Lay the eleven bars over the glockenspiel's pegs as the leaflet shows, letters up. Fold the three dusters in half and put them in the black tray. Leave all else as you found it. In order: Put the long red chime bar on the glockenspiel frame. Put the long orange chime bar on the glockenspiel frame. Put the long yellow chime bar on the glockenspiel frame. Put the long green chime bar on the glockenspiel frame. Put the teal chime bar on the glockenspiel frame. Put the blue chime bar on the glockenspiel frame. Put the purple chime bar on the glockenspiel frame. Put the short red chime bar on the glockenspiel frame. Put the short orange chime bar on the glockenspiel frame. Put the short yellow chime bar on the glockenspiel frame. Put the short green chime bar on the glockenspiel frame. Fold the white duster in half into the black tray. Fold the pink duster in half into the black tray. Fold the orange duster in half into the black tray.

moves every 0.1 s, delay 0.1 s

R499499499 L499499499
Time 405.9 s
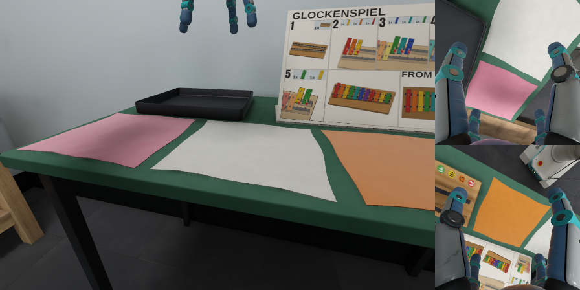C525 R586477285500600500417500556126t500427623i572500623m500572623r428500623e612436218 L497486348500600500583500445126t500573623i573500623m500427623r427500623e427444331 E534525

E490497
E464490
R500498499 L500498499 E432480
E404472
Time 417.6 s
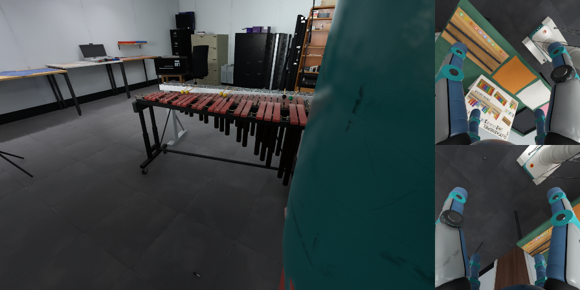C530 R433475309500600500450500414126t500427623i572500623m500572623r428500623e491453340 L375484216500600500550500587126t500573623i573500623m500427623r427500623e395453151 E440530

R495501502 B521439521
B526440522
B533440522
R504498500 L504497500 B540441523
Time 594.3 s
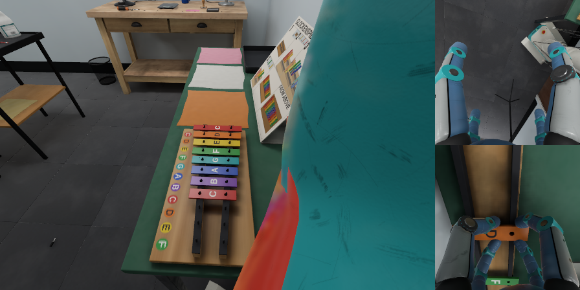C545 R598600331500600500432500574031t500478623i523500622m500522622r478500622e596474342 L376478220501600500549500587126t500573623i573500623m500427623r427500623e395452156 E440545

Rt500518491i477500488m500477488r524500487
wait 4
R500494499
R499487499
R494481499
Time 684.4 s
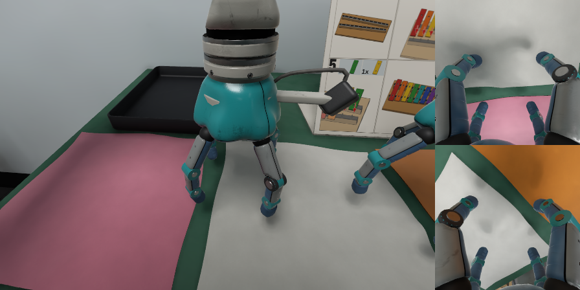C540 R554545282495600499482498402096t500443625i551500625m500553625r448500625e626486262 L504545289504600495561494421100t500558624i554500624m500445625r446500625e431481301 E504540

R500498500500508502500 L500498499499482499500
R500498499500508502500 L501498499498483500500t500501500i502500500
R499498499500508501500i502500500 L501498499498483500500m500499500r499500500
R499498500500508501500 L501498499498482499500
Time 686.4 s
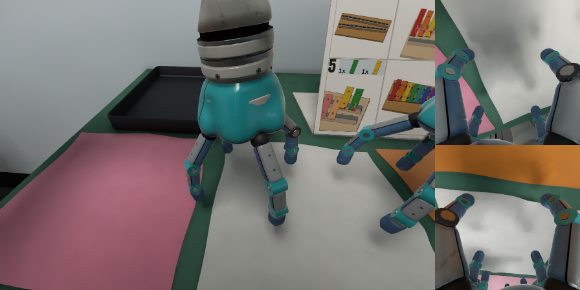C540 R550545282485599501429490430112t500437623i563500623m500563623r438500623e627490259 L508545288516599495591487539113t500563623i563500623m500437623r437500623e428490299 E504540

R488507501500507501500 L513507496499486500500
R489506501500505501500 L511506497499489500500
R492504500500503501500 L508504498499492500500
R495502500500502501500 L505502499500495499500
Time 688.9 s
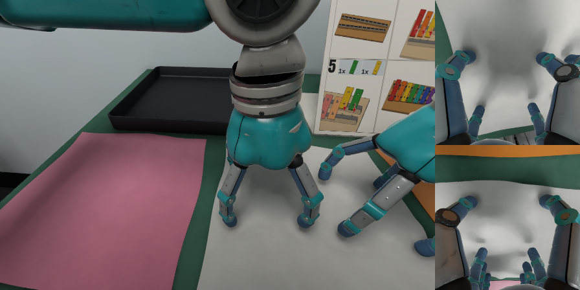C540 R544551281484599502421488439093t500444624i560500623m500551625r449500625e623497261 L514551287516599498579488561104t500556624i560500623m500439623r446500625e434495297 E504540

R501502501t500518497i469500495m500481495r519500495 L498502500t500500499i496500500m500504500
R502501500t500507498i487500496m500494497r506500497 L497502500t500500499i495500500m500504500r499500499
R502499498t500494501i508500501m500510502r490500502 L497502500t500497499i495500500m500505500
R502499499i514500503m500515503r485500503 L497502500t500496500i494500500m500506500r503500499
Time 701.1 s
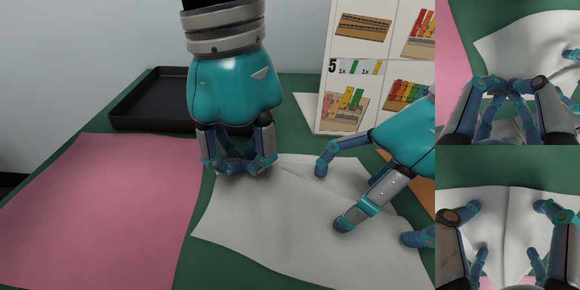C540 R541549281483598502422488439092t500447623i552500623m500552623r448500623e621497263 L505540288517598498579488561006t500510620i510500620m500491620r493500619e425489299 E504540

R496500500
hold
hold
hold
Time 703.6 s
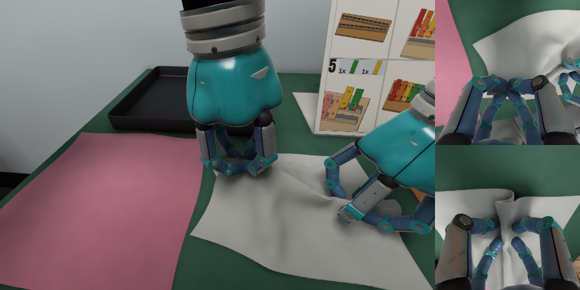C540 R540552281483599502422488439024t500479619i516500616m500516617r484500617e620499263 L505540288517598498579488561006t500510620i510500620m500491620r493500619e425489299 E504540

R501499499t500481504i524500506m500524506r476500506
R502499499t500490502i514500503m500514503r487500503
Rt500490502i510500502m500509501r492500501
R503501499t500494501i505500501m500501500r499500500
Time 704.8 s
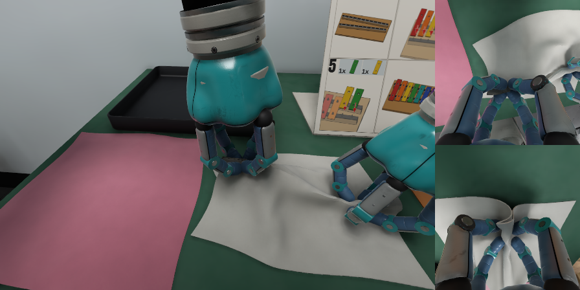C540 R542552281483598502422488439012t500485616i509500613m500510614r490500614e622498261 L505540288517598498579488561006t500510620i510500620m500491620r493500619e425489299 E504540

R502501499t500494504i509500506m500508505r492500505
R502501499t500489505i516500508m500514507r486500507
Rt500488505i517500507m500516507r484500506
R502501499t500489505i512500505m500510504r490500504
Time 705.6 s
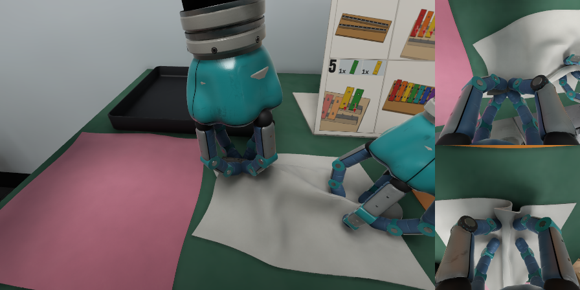C540 R542552281482598503422488439031t500481620i519500621m500525623r475500623e622498261 L505540288517598498579488561006t500510620i510500620m500491620r493500619e425489299 E504540

Rt500514493i477500487m500474486r526500486
R502501498t500512495i483500490m500482490r518500490
R502500497r514500493
R502501497i485500491m500485492r515500492
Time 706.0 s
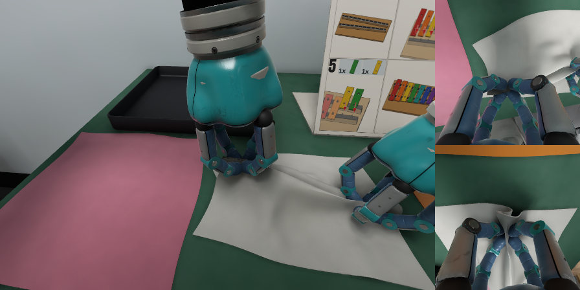C540 R544553281483598502422488439008t500488618i509500617m500510617r490500617e623498260 L505540288517598497579488561006t500510620i510500620m500491620r493500619e425489299 E504540

R502502498t500510495i484500491m500484491r516500491
R502502498t500511495
R503502498
R504502497t500511494i483500489m500483490r517500490
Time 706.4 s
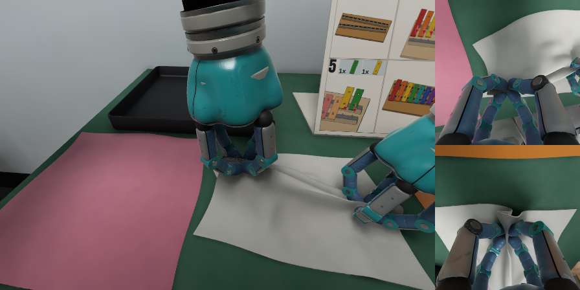C540 R544553281483598503422488439007t500489619i509500618m500510618r490500618e624498260 L506540288517598498579488561006t500510620i510500620m500491620r493500619e425489299 E504540

Rt500511494i482500489
R504502497m500482489r518500489 Lm500521486
R504503498
R505503498t500512493i482500488
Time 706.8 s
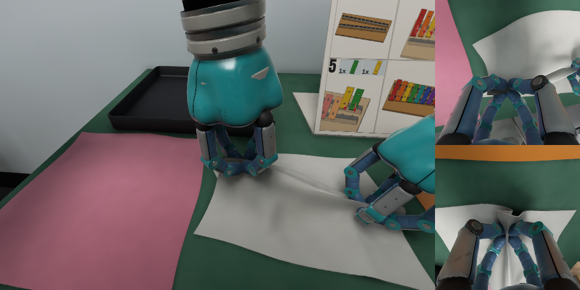C540 R545553280482598503422488439007t500489619i509500619m500509619r490500619e624497259 L506540288517598498579488561006t500510620i510500620m500491620r493500619e425489299 E504540

hold
R504502498
hold
hold
hold
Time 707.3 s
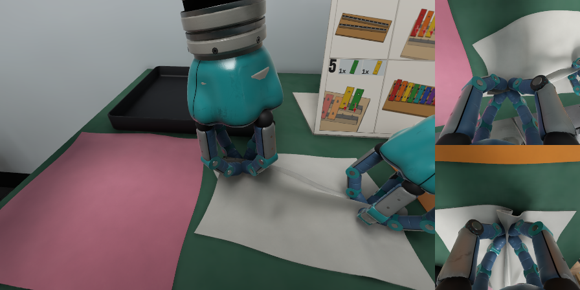C540 R545553280482598503422487439007t500489619i509500619m500509619r490500619e625497259 L506540288517598498579488561006t500510620i510500620m500491620r493500618e425489299 E504540

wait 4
R503503499
hold
hold
R503501499
R503498499
R503495499m500481488r519500488
R503492499i481500488
R503490499
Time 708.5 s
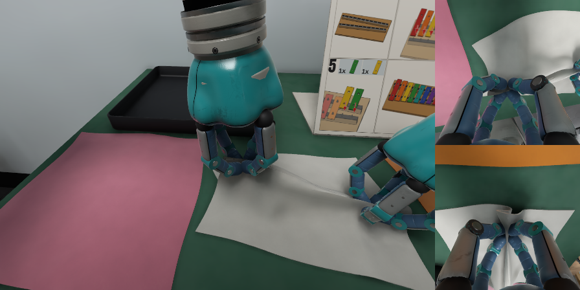C540 R546552280483598502422487439007t500489620i509500619m500509619r490500619e625497259 L506540288517598498579488561006t500510620i510500620m500491620r493500618e425489299 E504540

R503488499
R503486499t500513492i481500487 L500497500t500487492
R503484499 L499496500
R502483499 L499494499r518500488
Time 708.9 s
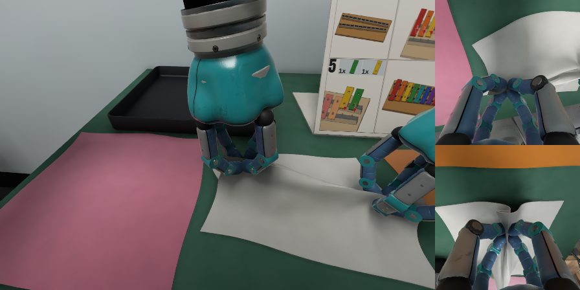C540 R547547280483598502422488439007t500489620i508500619m500509619r490500619e626494259 L506539288517598498579488561005t500510620i510500620m500491620r493500618e425489299 E504540

R501482499 L499492499i478500486
R501481499 L500490499
R501480499 L500488499i478500485
R501479499 L499486499t500487492
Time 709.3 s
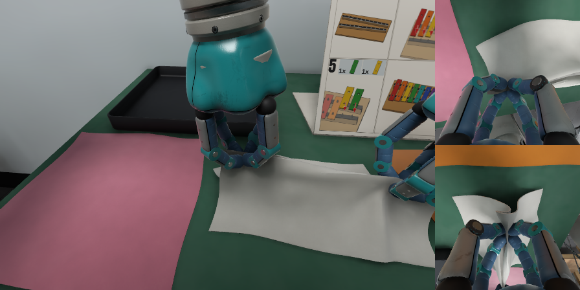C540 R547538280483599502422488439007t500489620i508500619m500509619r490500619e627488260 L506535288517598497579488561005t500510620i510500620m500492620r493500619e425487299 E504540

R500479500 L499484500r519500487
R500480500 L500484500
R500480499 L500483500
R500481499 L500482499
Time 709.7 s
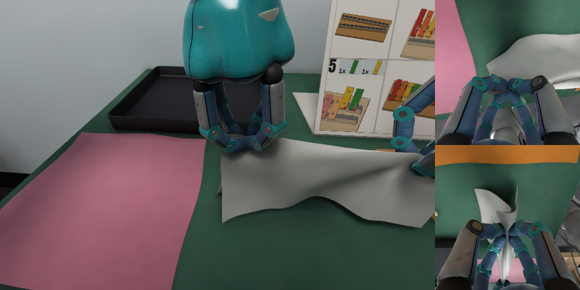C540 R547531280483599502422488439007t500489620i508500619m500509619r490500619e627484262 L506530288518598498579488561005t500510620i510500620m500492620r493500619e425484300 E504540

R500482499 L499483499t500486491m500521485
R500485499 L499485499
R500486499 L500486499
R500489499 L500489499
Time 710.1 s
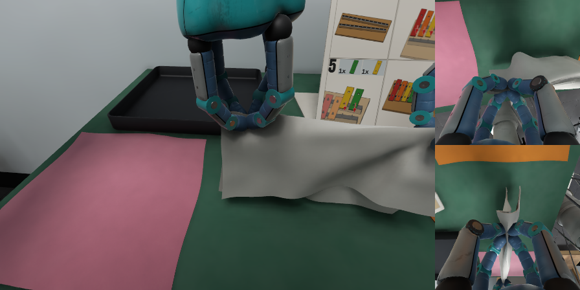C540 R547524280483599502422488439007t500489620i508500619m500509619r490500619e627480263 L505523288518598498579487561005t500510620i510500620m500492620r493500619e426480301 E504540

R500492499 L500492499
Rr520500487
hold
hold
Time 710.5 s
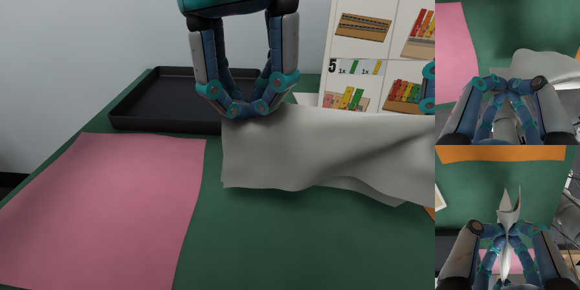C540 R547522280483599502422488439007t500489620i508500619m500509619r490500619e627478264 L506521288517598498579488561005t500510620i510500620m500492620r493500619e426478301 E504540

hold
Rm500480487
hold
hold
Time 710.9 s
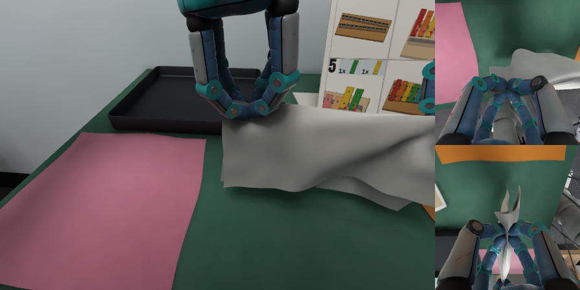C540 R547522280483599502422488439007t500489620i509500619m500509620r490500619e627478264 L506521288517598498579488561005t500510620i510500620m500492620r493500619e426478301 E504540

Ri480500487
hold
hold
hold
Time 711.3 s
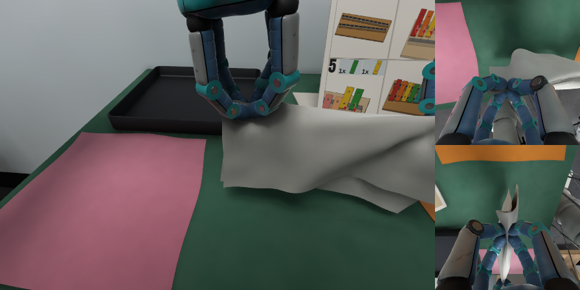C540 R547522280483599502422488439006t500489620i508500620m500509620r490500620e627478264 L506521288517598498579488561005t500510620i510500620m500492620r493500619e426478301 E504540

Rm500480486
hold
hold
hold
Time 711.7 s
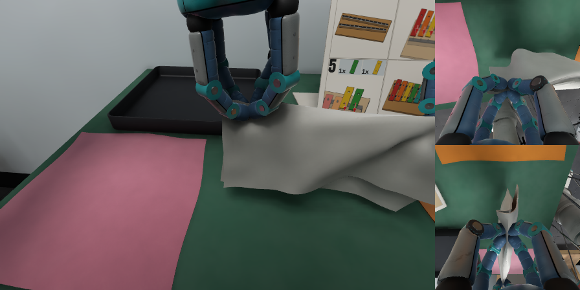C540 R547522280483599502422488439006t500489620i508500620m500509620r490500620e627478264 L506521288517598498579488561005t500510620i510500620m500492620r493500619e426478301 E504540

hold
hold
hold
R496495501 L496497500
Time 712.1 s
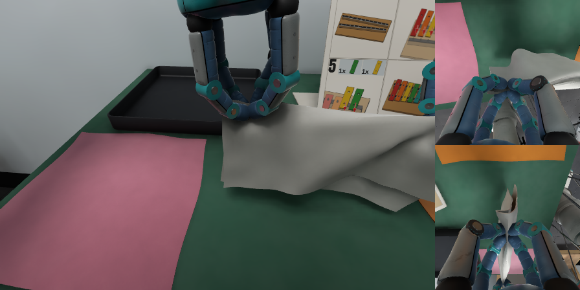C540 R547522280483599502422488439006t500489620i508500620m500509620r490500620e627478264 L506521288517598498579488561005t500510620i510500620m500492620r493500619e426478301 E504540

R491492504 L492495502
R486490507 L486492504500499500500
R483489509i480500486 L482490506
R478488512500499500500 L478488509500499500500
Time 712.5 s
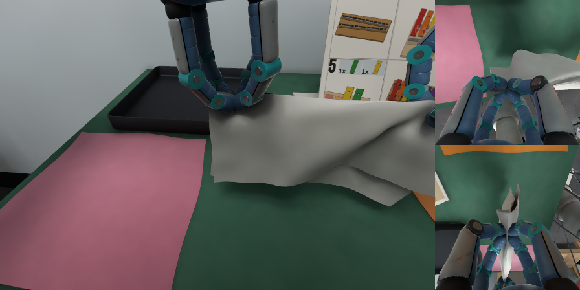C540 R542518283483599502422488439006t500489620i508500620m500509620r490500620e621477269 L500518290517598498578488561005t500510620i510500620m500492620r493500619e420477301 E504540

R473488515 L473487512
R471490518501499500500 L471490514500499500500
R471492519502499500500 L471492515501499500500
R472493519503499500500 L471494516502499500500
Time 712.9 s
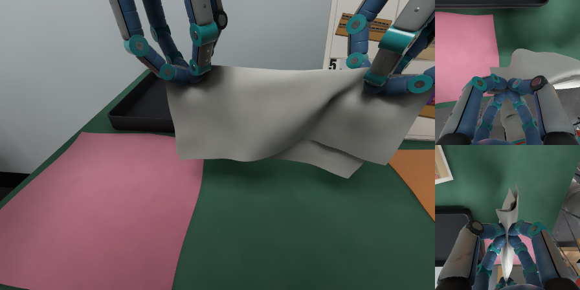C540 R531515290483599502423488438006t500489620i508500620m500509620r490500620e613477277 L490515295518598498577487562005t500510620i510500620m500492620r493500619e411475300 E504540

R472494519504499500500 L471494517504499500500
R472495520505499500500 L471495518505498500500
R472495521506499500500 L472495519505498500500
R474496523506499499500 L474496521506499500500
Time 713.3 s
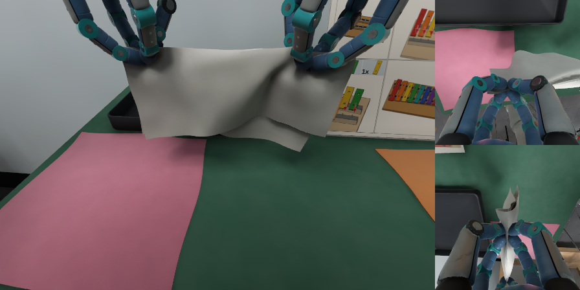C540 R517513300483598509424493436006t500489620i508500620m500509620r490500620e597475286 L476513305518598505576483563005t500510620i510500621m500492620r493500619e396473295 E504540

R477496525507499499500 L476497523507499499500
R482497528508499500500 L481497526508499499500
R487498531509499500500 L487498530509500499500
R493498533509500500500 L492499532509500500500
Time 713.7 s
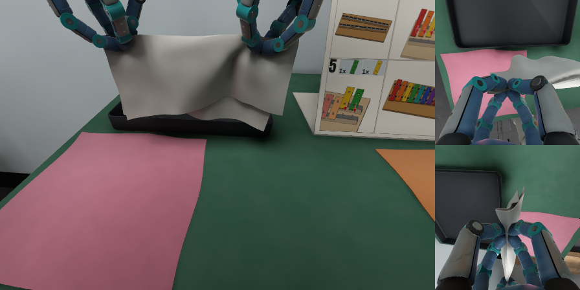C540 R510512311484597517425500434006t500489620i508500620m500509620r490500620e590473289 L468512315519597515575476562005t500510620i510500621m500492620r493500619e389472291 E504540

R495498534509500499500 L495499533509500500500i477500484
R497499535509500499500 L497499533509500499500
R498499535509500499500 L498499534509500499500
R499499534509500500500 L499499534508500499500
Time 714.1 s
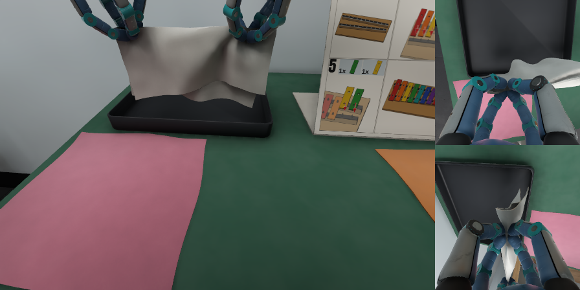C540 R508512326486594530425509435006t500489620i508500620m500509620r490500620e585472290 L466512330519594527575468558005t500510620i510500621m500492620r493500619e388472291 E504540

R500499534509500500500 L499499534509500499500
R501500534509500499500 L500499534509500499500
R501500534509500499500 L501500534509500499500
R502500535509500499500 L502500534510500499500
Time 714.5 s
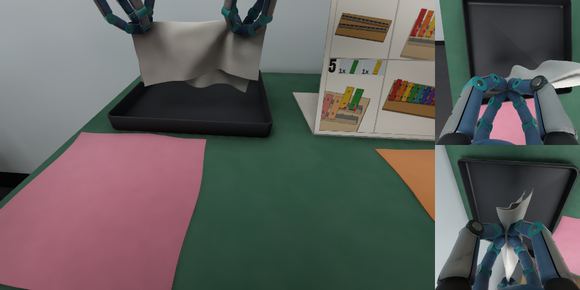C540 R507513342487590542425518436006t500489620i508500619m500509620r490500620e582471291 L465512345521590538574460554005t500510620i510500621m500492620r493500620e390473292 E504540

R503500535510500500500t500513492 L502501534510500499500
R503501534510500500500 L502501534509500499500
R504502534510500499500 L503502534509499499500
R503504533509500499500r521500486 L503504534510499499500
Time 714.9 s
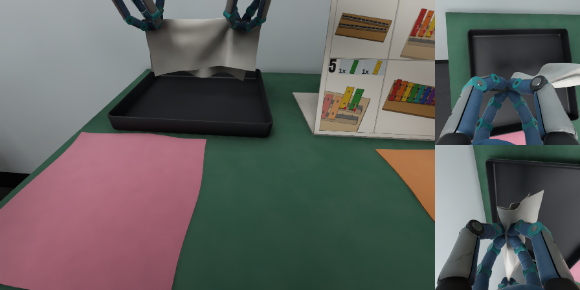C540 R509514360487583555425529440006t500489620i508500619m500509620r490500620e577472291 L467514363522583552574451547005t500510620i510500621m500492620r493500620e396476294 E504540

R503505534509500499500 L503505534510500500500
R503506534510500499500 L502506533510500500500
R504506532510500499500 L503506532510500499500
R503506528509500500500 L502506528509500499500
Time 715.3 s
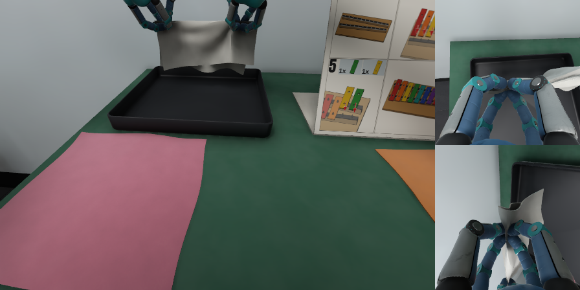C540 R510517373488576564426536444006t500489620i508500619m500509620r490500620e573474292 L468516377522576562573446541005t500510620i510500621m500492620r493500620e401478296 E504540

R502505523507500500500 L502505523507500499500
R502503517505500500500 L501503517505500499500
R502501511504500500500 L501502512504500500500
R501500505 L500500506
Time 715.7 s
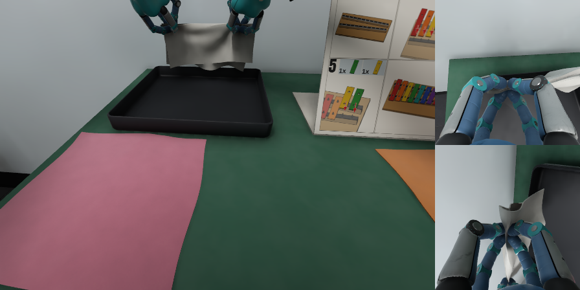C540 R511519383488569571426541447006t500489620i508500619m500509620r490500620e567477292 L468519386523570568573441535005t500510620i510500621m500492620r493500620e406481297 E504540

L500499501501500500500
hold
R500498499
hold
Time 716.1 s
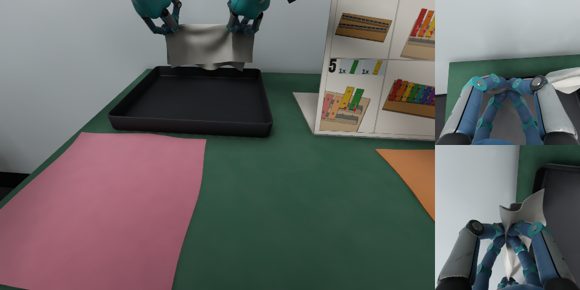C540 R511519384488569572426542448006t500489620i508500619m500509620r490500620e566477292 L469519388523569569573441535005t500510620i510500621m500492620r493500620e407482298 E504540

hold
hold
hold
hold
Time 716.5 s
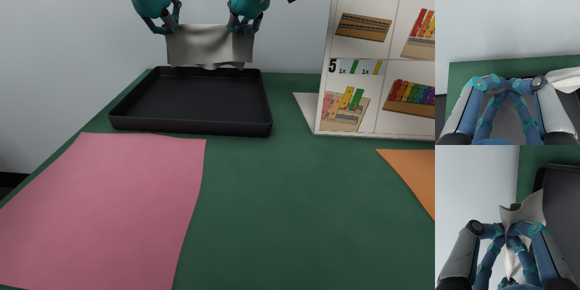C540 R511519384488569572426542448006t500489620i508500619m500509620r490500620e566477292 L469519388523569569573441535005t500510620i510500621m500492620r493500620e407482298 E504540

hold
hold
hold
hold
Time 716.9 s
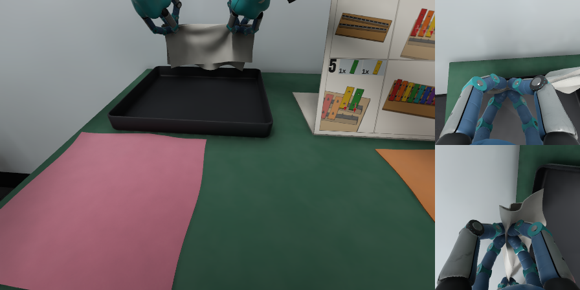C540 R511519384488569572426542448006t500489620i508500619m500509620r490500620e566477292 L469519388523569569573441535005t500510620i510500621m500492620r493500620e407482298 E504540

hold
hold
hold
R500501499 L500500499
R500503499 L500502498
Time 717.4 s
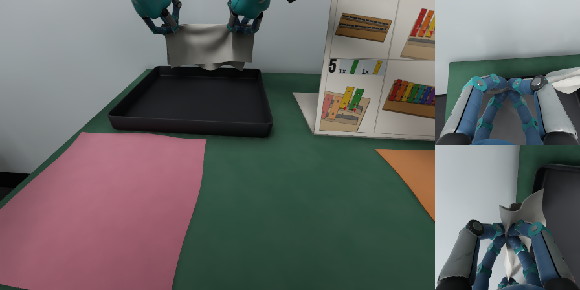C540 R511519384488569572426542448006t500489620i508500619m500509620r490500620e566477292 L469519388523569569573441535005t500510620i510500621m500492620r493500620e407482298 E504540

R499506499 L500506498
R499508498 L500508497
R499511495 L500511495
R499512493 L500513494
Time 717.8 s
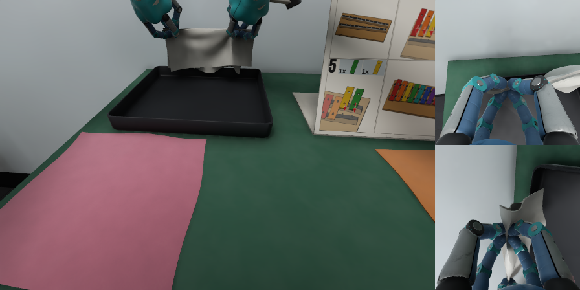C540 R511523384489569572426542448006t500489620i508500619m500509620r490500620e565479291 L469523387523569569573441534005t500510620i510500621m500492620r493500620e407484297 E504540

R500511491 L499512491
R500510489 L499510488499500499500
R499509487499500500500 L498508487
R499509486 L499508487499500500500
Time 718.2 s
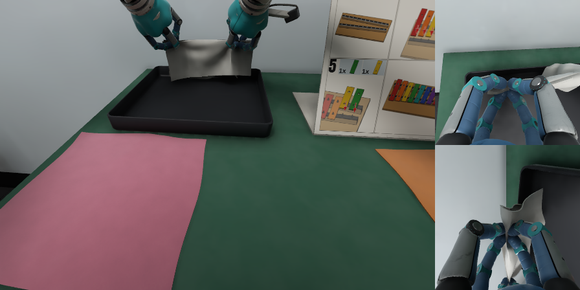C540 R510528380488569572426542448006t500489620i508500619m500509620r490500620e568482291 L468528384523569569573441535005t500510620i510500621m500492620r493500620e405487296 E504540

R499508486498500500500e508501499 L499509486498500501500
R499508487 L499508486
R499508487499500500500 L499507487499500500500
R498509486498500500500 L498509486498500500500
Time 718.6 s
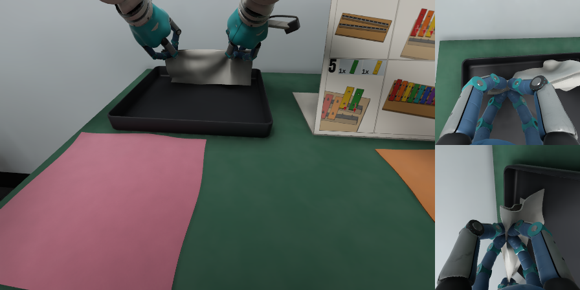C540 R510532375488570570426541447006t500489620i508500619m500509620r490500620e571483290 L468532378523570567573442536005t500510620i510500621m500492620r493500620e402489294 E504540

R499509486498500500500 L499508486498500500500
R499508486498500500500 L499508487498500500500
R499508487498500500500 L499509487498500500500
R499509487497500500500 L499508487498500500500
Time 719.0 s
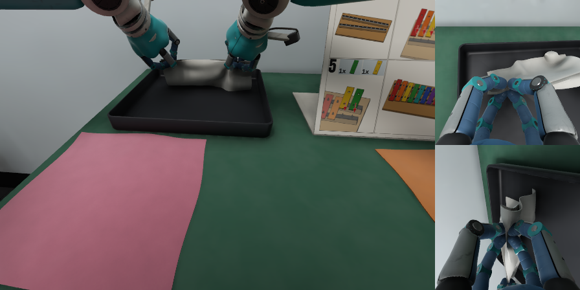C540 R509537369488572568426539446006t500489620i508500619m500509620r490500620e573486290 L468536373523572565573443538005t500510620i510500621m500492620r493500620e400491292 E504540

R499509487497500500500 L499508486497500500500
R499508486498500500500 L499509486497500500500
R499508486498500500500 L499509486498500500500
R499508486498500500500 L498508487498500501500
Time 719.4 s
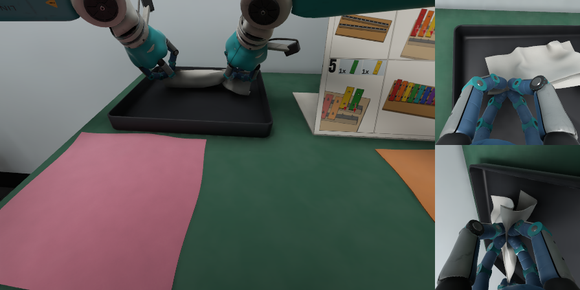C540 R509542363488575565426537444006t500489620i508500619m500509620r490500620e576489289 L467541366523575562573444540004t500510620i510500621m500492620r493500620e397494290 E504540

R499508487498500500500 L499508487498500501500
R499508487498500500500 L499508487498500500500
R499507488498500500500 L499506488e495501497
R500506490 L499505490499500500500
